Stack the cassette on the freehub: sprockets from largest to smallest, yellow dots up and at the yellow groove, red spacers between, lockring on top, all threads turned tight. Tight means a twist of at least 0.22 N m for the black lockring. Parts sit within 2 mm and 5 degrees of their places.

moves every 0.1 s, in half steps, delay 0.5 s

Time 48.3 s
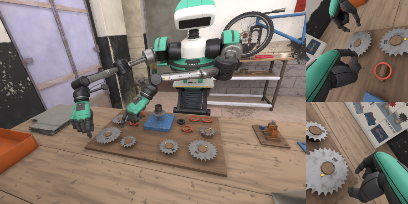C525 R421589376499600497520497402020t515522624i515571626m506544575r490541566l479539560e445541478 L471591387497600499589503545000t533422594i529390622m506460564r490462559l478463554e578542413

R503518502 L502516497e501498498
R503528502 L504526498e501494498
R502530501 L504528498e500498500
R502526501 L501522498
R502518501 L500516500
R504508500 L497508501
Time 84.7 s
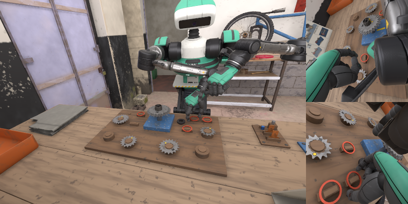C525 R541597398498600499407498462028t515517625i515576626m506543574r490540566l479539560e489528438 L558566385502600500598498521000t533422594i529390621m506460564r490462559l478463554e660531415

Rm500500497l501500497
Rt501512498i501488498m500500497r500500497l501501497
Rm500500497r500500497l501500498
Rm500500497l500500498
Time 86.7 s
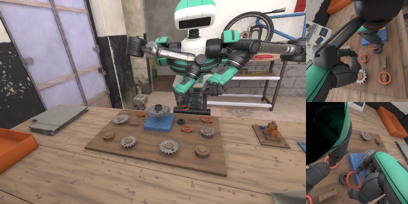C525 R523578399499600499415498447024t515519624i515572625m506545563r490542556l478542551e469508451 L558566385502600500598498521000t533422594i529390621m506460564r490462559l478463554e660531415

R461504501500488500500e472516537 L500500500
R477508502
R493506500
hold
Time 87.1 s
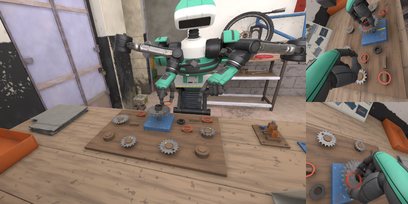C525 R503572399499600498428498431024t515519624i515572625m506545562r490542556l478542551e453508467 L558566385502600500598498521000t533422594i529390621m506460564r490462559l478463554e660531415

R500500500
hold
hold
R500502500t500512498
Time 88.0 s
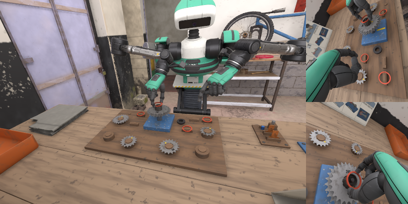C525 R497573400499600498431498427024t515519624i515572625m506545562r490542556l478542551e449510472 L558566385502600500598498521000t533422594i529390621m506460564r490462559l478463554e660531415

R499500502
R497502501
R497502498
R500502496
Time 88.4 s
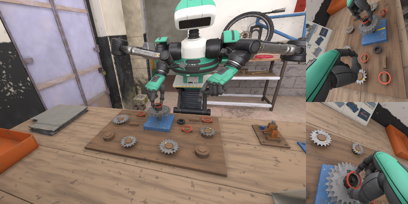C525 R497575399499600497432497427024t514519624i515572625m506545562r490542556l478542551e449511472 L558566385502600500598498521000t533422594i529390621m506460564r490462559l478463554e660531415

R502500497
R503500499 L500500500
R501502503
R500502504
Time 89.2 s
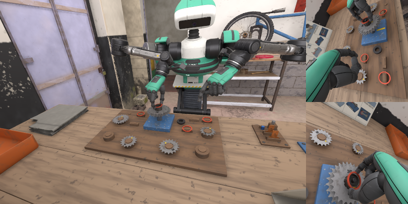C525 R497575399499600498432498427024t513519624i515571625m506545562r490542556l478542551e449511472 L558566385502600500598498521000t533422594i529390621m506460564r490462559l478463554e660531415

hold
hold
hold
R500496500
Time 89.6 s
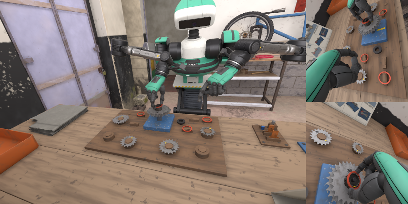C525 R497576399499600498432498427024t514519624i515571625m506545562r490542556l478542551e449511472 L558566385502600500598498521000t533422594i529390621m506460564r490462559l478463554e660531415

R500492500
R500492500502500501500
hold
R501498498502500504500
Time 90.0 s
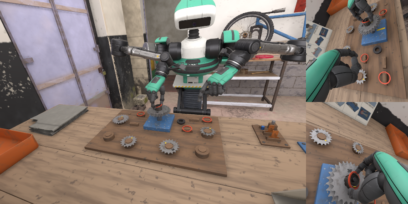C525 R497576399499600498432498427024t514519624i515571625m506545562r490542556l478542551e449511472 L558566385502600500598498521000t533422594i529390621m506460564r490462559l478463554e660531415

R501500498504500505500
R501500498506500506500
R501498498506500506500
R500498500505500508500
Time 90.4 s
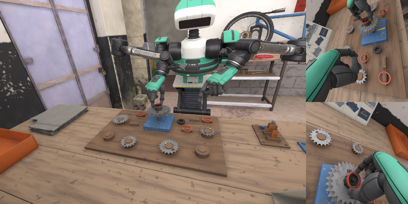C525 R497575399498600498432498427024t514519624i515571625m506545562r490542556l478542551e449511472 L558566385502600500598498521000t533422594i529390621m506460564r490462559l478463554e660531415

R502498501506500509500
R503500499508500510500
R501498498508500510500
R501498498508500510500t503512498
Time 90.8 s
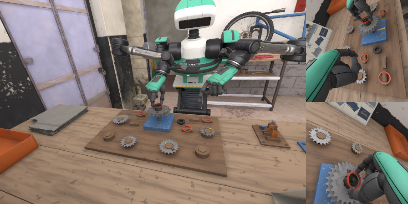C525 R497575399495600502432498427024t514519624i515571625m506545562r490542556l478542551e451510469 L558566385502600500598498521000t533422594i529390621m506460564r490462559l478463554e660531415

R501498498508500510500
R501500498510500511500
R501500498510500511500
R501500498508500510500t500513498
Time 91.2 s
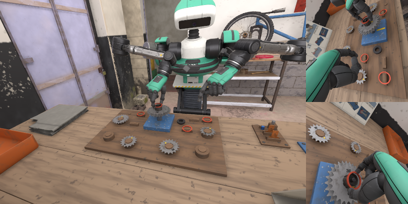C525 R497575399489599506432497427024t514519624i515571625m506545562r490542556l478542551e453509466 L558566385502600500598498521000t533422594i529390621m506460564r490462559l478463554e660531415

R503500499506500509500
R502500501505500508500
R500498500505500508500e514490490
R500498500506500506500
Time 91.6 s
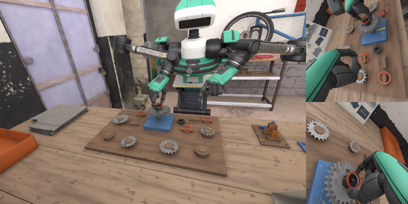C525 R497574399482598512432497426024t516519624i515571625m506545562r490542556l478542551e457508462 L558566385502600500598498521000t533422594i529390621m506460564r490462559l478463554e660531415

R501498498504500505500
R501500498502500504500
R501500498502500504500
R500500500
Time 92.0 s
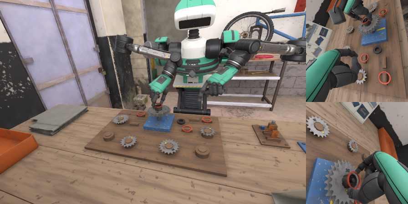C525 R497574399475595517433495426024t515519624i515571625m506545562r490542556l478542551e459507459 L558566385502600500598498521000t533422594i529390621m506460564r490462559l478463554e660531415

R499500502502500501500
hold
Rt500512498
hold
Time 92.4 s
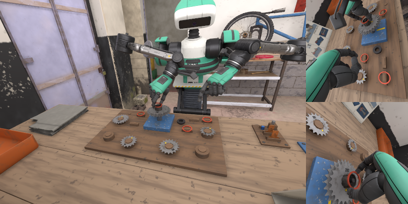C525 R497574399473594519433495426024t515519624i515571625m506545562r490542556l478542551e461506458 L558566385502600500598498521000t533422594i529390621m506460564r490462559l478463554e660531415

hold
R502498501496500491500
R502496501492500483500
R501496503494500484500
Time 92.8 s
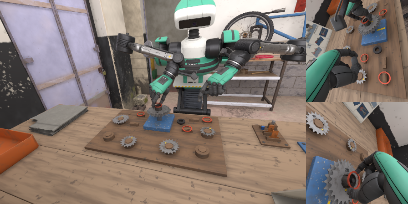C525 R497574399472594520433496426024t515519624i515571625m506545562r490542556l478542551e461506458 L558566385502600500598498521000t533422594i529390621m506460564r490462559l478463554e660531415

R499500502
R502504501
R501506498
R500504500
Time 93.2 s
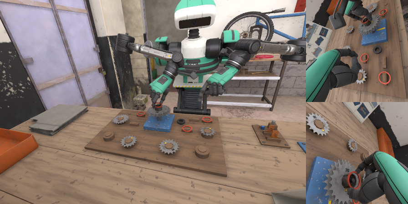C525 R497574399477596518432498426024t514519624i515571625m506545562r490542556l478542551e459507460 L558566385502600500598498521000t533422594i529390621m506460564r490462559l478463554e660531415

hold
R497500501
R498502499
R501502498
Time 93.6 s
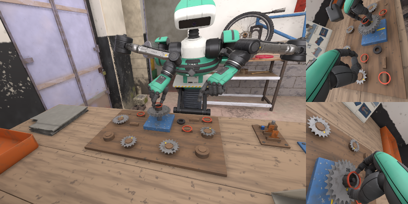C525 R498575399481597517432499426024t514519624i515571625m506545562r490542556l478542551e458508461 L558566385502600500598498521000t533422594i529390621m506460564r490462559l478463554e660531415

R504500500
R503500502
R500500504
R498500503
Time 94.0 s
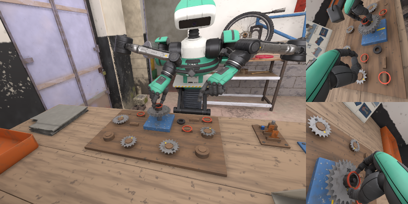C525 R497575399480597517432499426024t514519624i515571625m506545562r490542556l478542551e458508461 L558566385502600500598498521000t533422594i529390621m506460564r490462559l478463554e660531415

R496500502
R496500500
R499502497
hold
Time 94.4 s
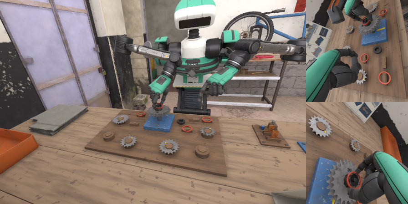C525 R498575399480597517432499426024t514519624i515571625m506545562r490542556l478542551e458508461 L558566385502600500598498521000t533422594i529390621m506460564r490462559l478463554e660531415

R500502500
hold
hold
hold
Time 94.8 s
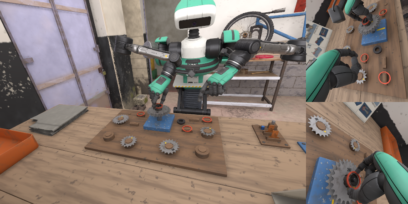C525 R498575399480597517432499426024t514519624i515571625m506545562r490542556l478542551e458508461 L558566385502600500598498521000t533422594i529390621m506460564r490462559l478463554e660531415

R499496502
R499492502
R499492502498500499500
R499494502496500500500
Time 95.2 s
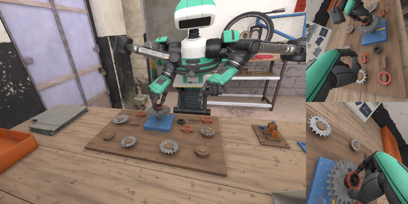C525 R498576399480597517432499426024t514519624i515571625m506545562r490542556l478542551e458508461 L558566385502600500598498521000t533422594i529390621m506460564r490462559l478463554e660531415

R499496502494500498500
R497496501495500497500
R497496501497500498500
R497496501497500498500
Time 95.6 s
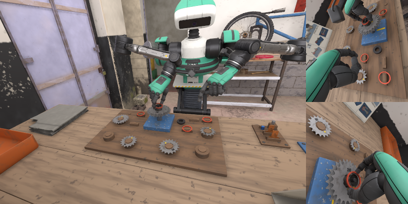C525 R498575399481597516432499426024t515519624i515571625m506545562r490542556l478542551e458508461 L558566385502600500598498521000t533422594i529390621m506460564r490462559l478463554e660531415

hold
R500498500498500499500
hold
hold
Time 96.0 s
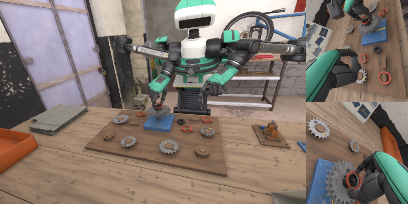C525 R497574399482598513432497426024t514519624i515571625m506545562r490542556l478542551e456508462 L558566385502600500598498521000t533422594i529390621m506460564r490462559l478463554e660531415

R502498501498500499500
hold
R499496502497500498500
hold
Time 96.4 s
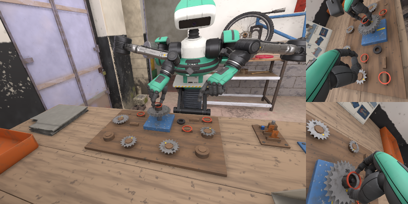C525 R497574399483598512432497426024t514519624i515571625m506545562r490542556l478542551e456508463 L558566385502600500598498521000t533422594i529390621m506460564r490462559l478463554e660531415

R499498502498500496500
R502500501496500495500
R502500501495500492500
R499498502495500492500e490498515
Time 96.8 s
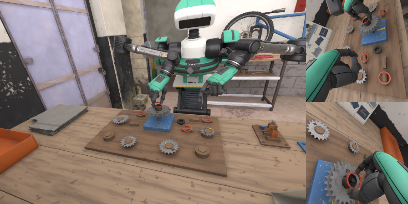C525 R497574399483598511432496427024t514519624i515571625m506545562r490542556l478542551e455508463 L558566385502600500598498521000t533422594i529390621m506460564r490462559l478463554e660531415

R499498502495500492500
R499498502494500494500
R501500503494500494500
R500498500494500494500
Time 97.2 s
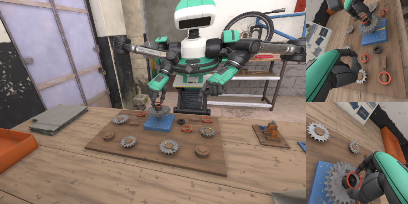C525 R497573399487599508432497427024t514519624i515571625m506545562r490542556l478542551e454509465 L558566385502600500598498521000t533422594i529390621m506460564r490462559l478463554e660531415

R500498500496500495500
R499498502498500496500
R501500503498500496500
hold
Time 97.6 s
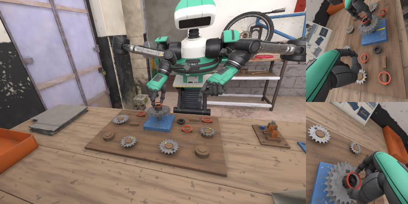C525 R497573399492600504432498427024t514519624i515571625m506545562r490542556l478542551e452509468 L558566385502600500598498521000t533422594i529390621m506460564r490462559l478463554e660531415

R500500500
hold
hold
hold
